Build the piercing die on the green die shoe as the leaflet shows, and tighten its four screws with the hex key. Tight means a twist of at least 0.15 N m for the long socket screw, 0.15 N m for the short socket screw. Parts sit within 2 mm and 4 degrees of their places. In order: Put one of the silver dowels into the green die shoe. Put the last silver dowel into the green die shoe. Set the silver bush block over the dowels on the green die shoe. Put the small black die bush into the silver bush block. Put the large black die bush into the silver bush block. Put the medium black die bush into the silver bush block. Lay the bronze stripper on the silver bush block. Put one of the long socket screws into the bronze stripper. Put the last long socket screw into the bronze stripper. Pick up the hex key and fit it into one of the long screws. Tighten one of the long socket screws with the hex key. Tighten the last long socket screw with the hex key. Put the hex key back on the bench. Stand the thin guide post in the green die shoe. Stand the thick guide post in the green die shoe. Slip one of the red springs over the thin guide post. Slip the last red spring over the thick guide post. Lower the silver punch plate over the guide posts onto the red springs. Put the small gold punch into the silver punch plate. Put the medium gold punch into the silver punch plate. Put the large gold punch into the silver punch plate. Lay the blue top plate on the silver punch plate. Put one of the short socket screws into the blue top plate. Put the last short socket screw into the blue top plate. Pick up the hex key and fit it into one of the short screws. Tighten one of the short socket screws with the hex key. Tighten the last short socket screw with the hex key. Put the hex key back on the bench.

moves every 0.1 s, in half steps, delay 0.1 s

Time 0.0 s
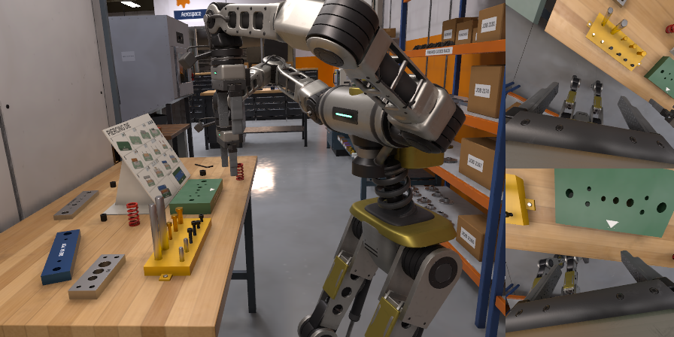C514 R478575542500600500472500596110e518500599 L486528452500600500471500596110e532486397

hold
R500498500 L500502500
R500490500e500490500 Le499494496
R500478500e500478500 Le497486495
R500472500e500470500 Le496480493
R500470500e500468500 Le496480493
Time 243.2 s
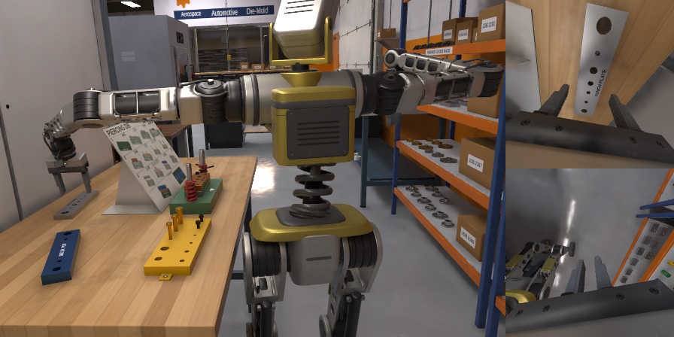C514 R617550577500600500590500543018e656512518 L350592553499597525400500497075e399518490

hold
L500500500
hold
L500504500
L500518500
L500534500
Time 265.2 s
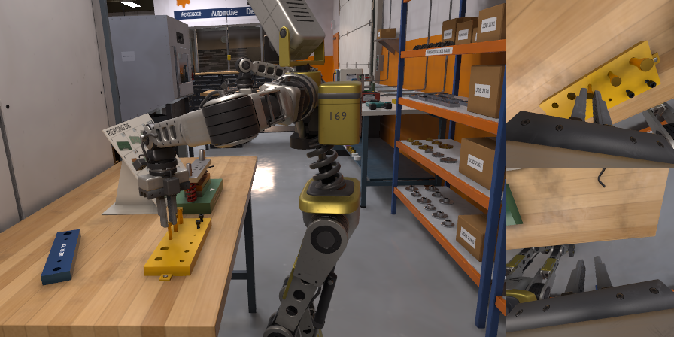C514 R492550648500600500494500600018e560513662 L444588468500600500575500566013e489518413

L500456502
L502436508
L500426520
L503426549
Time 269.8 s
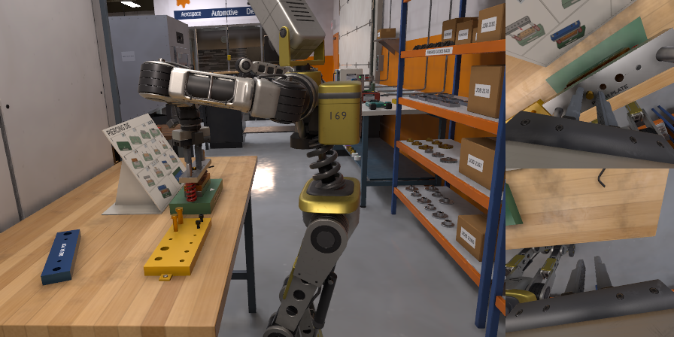C514 R492550648500600500494500600018e560513662 L449574548500600500576500566025e444502478

L500438498
L499414496
L499416478500504500500
L496438444500508500500
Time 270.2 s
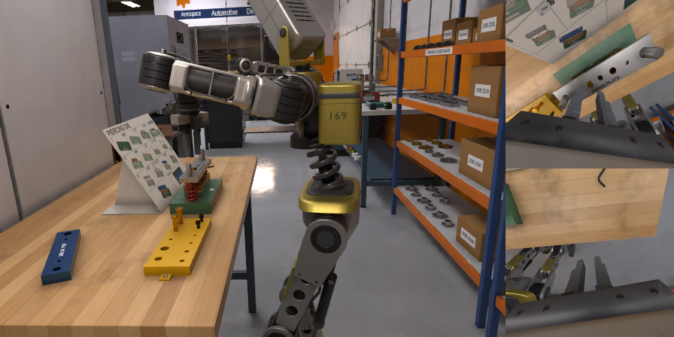C514 R492550648500600500494500600018e560513662 L449558546500600500576500565025e446496474

L494476415500510500509e520490416
L493514401500510500500
L494538399498510500500
L494548397498512498500
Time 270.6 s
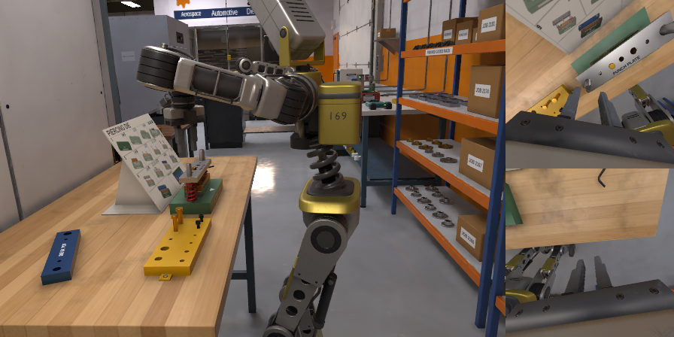C514 R492550648500600500494500600018e560513662 L448558526499600500581500559034e451498454

L494548397500512498500
L494548397500510500500
L494546399498510500500e558536411
L494546399498512500500e565532422
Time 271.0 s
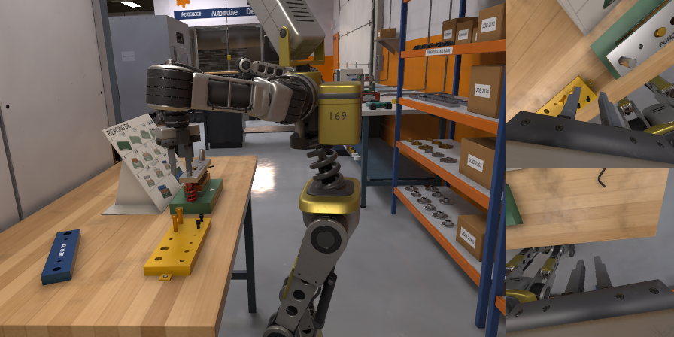C514 R492550648500600500494500600018e560513662 L446569504500600501586500552034e462507433

L493544401498512500500e570532427
L494542407500510500500
L496538425500508500500
L497532447498506500500
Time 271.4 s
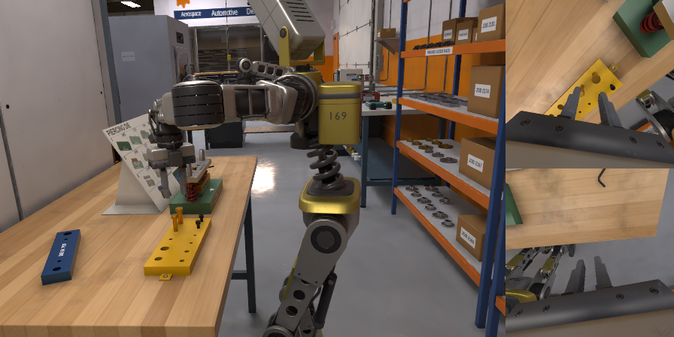C514 R492550648500600500494500600018e560513662 L445578484500600501589500545034e477514419

L497520470
L499510488
L500502498
hold
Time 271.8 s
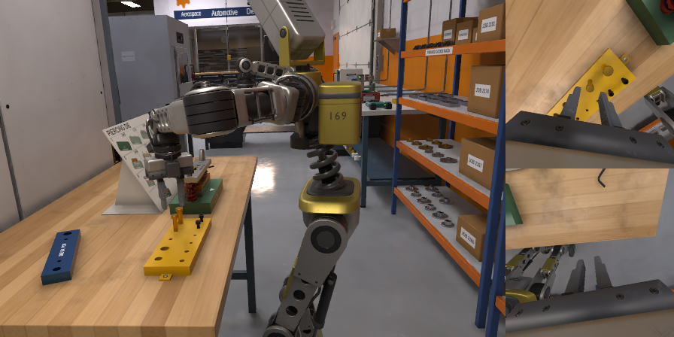C514 R492550648500600500494500600018e560513662 L445581480500600500590500544034e480515418

hold
hold
L500514500
L500530500
L500534500
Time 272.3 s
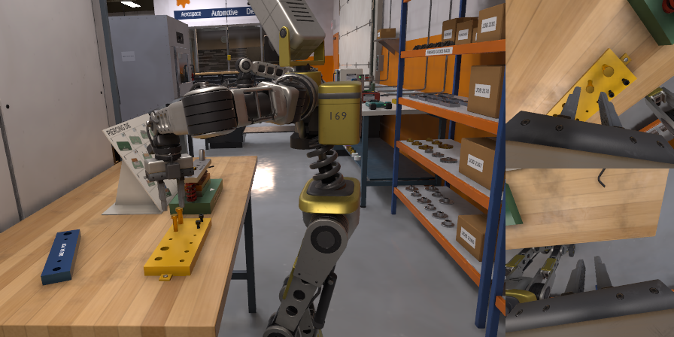C514 R492550648500600500494500600018e560513662 L445584480500600500590500544034e479516418

L500528500
L500518500
hold
hold
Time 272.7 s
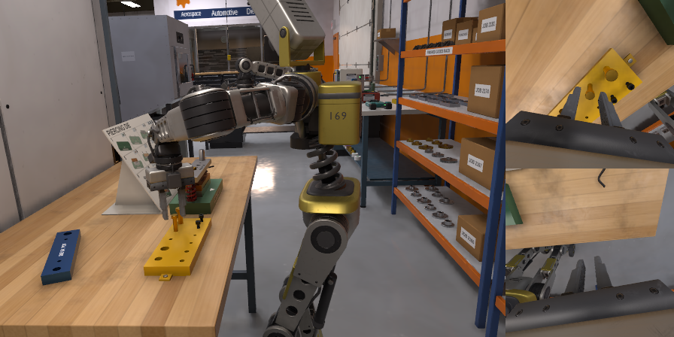C514 R492550648500600500494500600018e560513662 L445588480500600500590500544034e478516418

L500500500500500500467
hold
hold
hold
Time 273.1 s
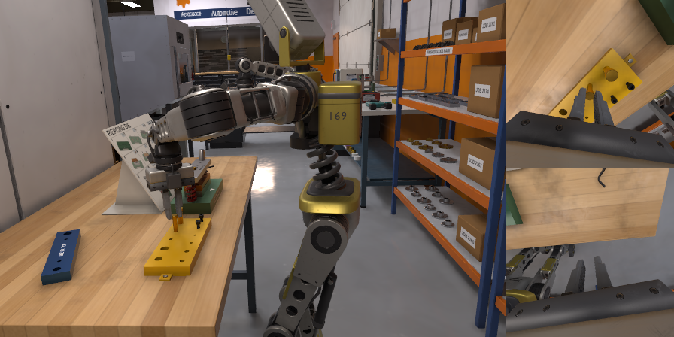C514 R492550648500600500494500600018e560513662 L445588480500600500590500544016e478516418

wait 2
L500480500
L500460502
L501442506
L501432514
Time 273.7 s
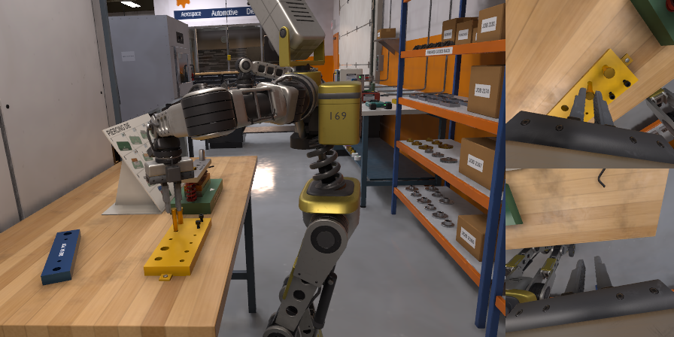C514 R492550648500600500494500600018e560513662 L445580481500600500590500544016e479515418

L502426536
L503424559e454460535
L505434579
L505444589
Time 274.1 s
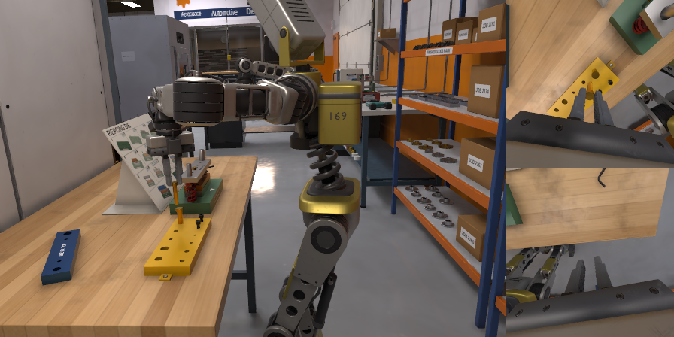C514 R492550648500600500494500600018e560513662 L446565492500600499590501544016e470508425

L506450593
L506448593
L506448593502500500500e452454578
L506450593e460452580
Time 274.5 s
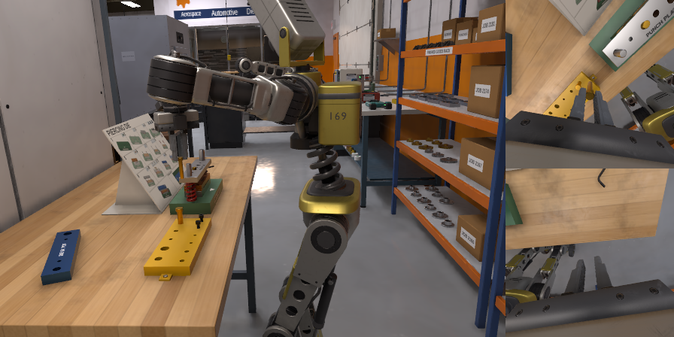C514 R491550648500600500494500600018e560513662 L447553512500600499590500544016e458498441

L506450593
L506450593
L504448593
L504450593
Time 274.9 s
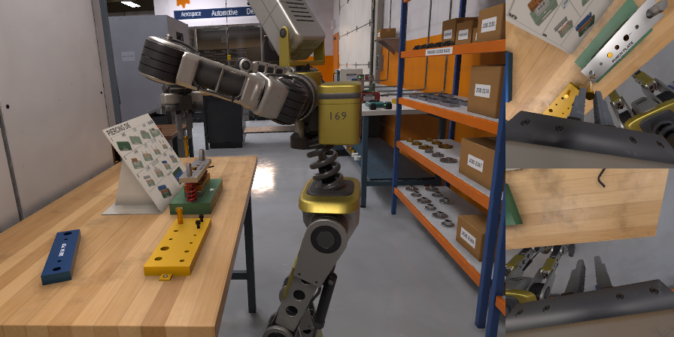C514 R492550648500600500494500600018e560513662 L448542533500600500590500544016e451490461

L507456595e494466592
L506472593e497474591
L506520574e493500569
L503566549e487524544
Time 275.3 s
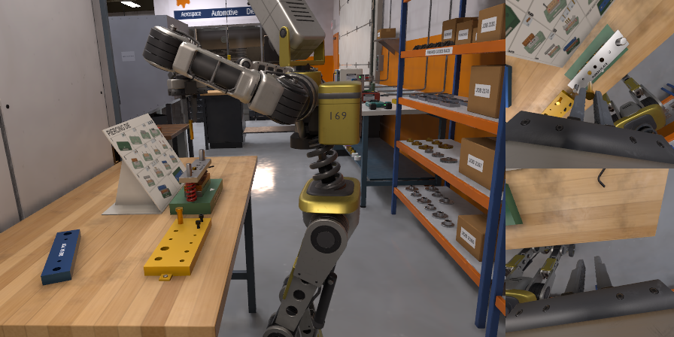C514 R492550648500600500494500600018e560513662 L450538552500600500590500544016e450486480

L498588521e484536520
L499586506e485538505
L500568500e488532501
L500548500e492522500
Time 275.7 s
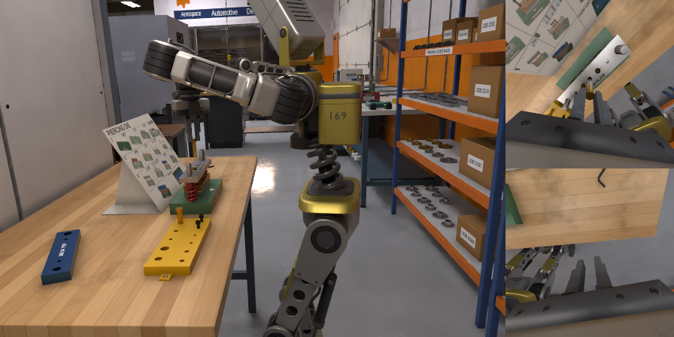C514 R492550648500600500494500600018e560513662 L450555555500600500590500544016e447493483

L500524500e496512499
L502508498e500502498
hold
hold
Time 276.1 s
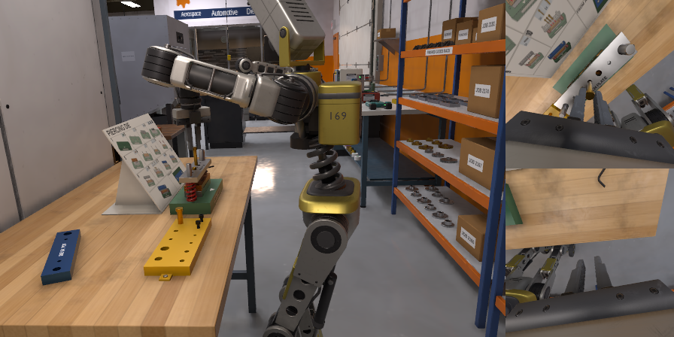C514 R492550648500600500494500600018e560513662 L450559554500600500590500544016e447494483

L500508500
L500516502498500502500
L500518502
L500518500
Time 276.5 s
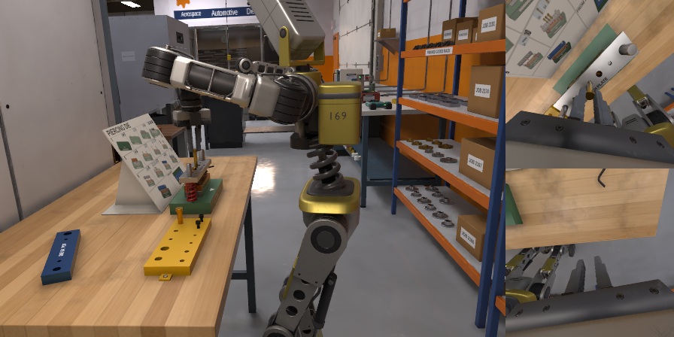C514 R492550648500600500494500600018e560513662 L450561555499600499590501544016e446495484

L500528500
L500540500
L500544500
L500540500
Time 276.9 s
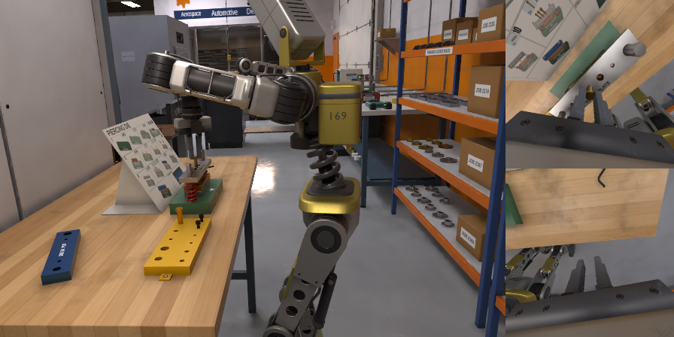C514 R492550648500600500494500600018e560513662 L450569555499600499590501544016e445499485

L500532500
L500522500
L500512500
hold
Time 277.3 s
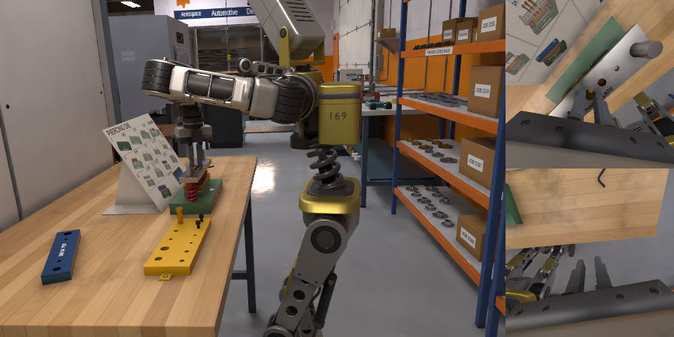C514 R492550648500600500494500600018e560513662 L450574555499600500590501544016e445502485

hold
L500504500500500500511
hold
hold
hold
